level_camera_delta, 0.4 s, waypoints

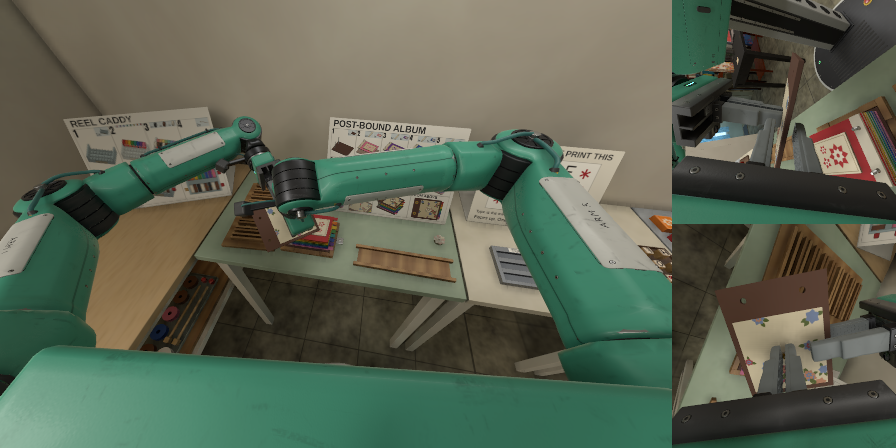R -113 416 363, -25 86 44, -42 -50 76, 5. L -136 408 400, 46 50 -73, -24 87 44, 21. Camera 1391, 0 77 64, 100 0 0

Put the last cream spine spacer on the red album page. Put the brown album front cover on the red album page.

R500500501500500500495 L490489516
